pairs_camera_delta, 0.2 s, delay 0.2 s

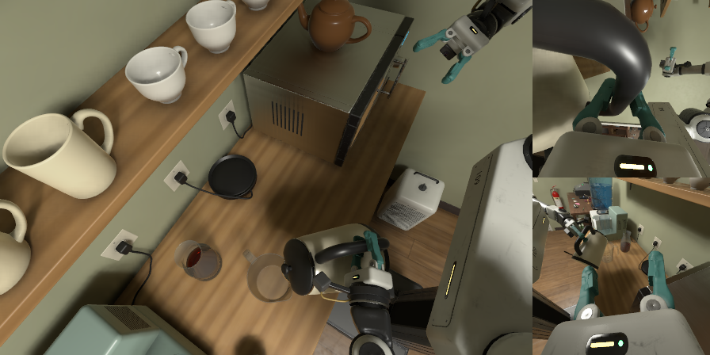R 338 -233 506, -79 61 -4, -61 -79 10, 72. L 195 125 499, 17 -79 59, 38 -50 -78, 15. Camera 837, -7 -46 -89

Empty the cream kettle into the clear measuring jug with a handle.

R: position x=+0 y=+0 z=+0 rotation rx=+0.0 ry=-0.1 rz=+0.0 | L: position x=-5 y=-2 z=-4 rotation rx=-0.3 ry=+1.5 rz=-0.8 grip=-15
